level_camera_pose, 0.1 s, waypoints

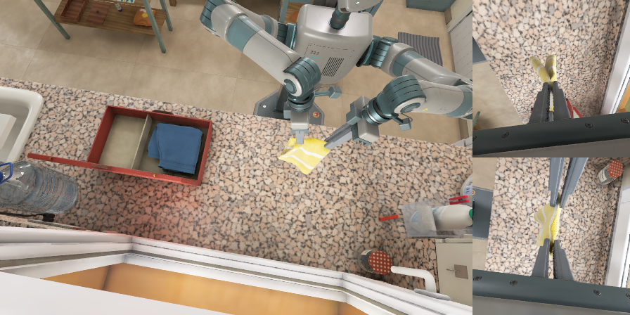R 214 746 314, 22 96 -20, -16 -17 -97, 8. L 307 746 298, -35 93 -11, -16 -17 -97, 8. Base. Camera 1987, 1 95 32, 100 -1 0
R553686329522596480484483403008 L577686324465593489484483403008 B500500500

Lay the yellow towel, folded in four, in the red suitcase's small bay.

R554687329522595480484483403006 L577686325465593489484483403006
